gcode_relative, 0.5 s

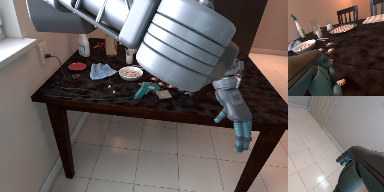R 486 -293 232, 1 3 -100, 35 -94 -2, 96, tips 15 -12 123, 21 106 124, 4 106 125, -13 107 122. L 494 268 17, 17 28 -94, 60 -79 -13, 15, tips 17 -25 106, 17 -68 107, 6 -43 74, -10 -40 66. Base. Camera 198 -753 649, 5 84 -55, 100 -2 6

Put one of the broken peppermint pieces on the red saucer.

T2 G91 G1 X6.6 Y11.2 Z-17.7 A0.0 B0.0 C0.0 S15.4
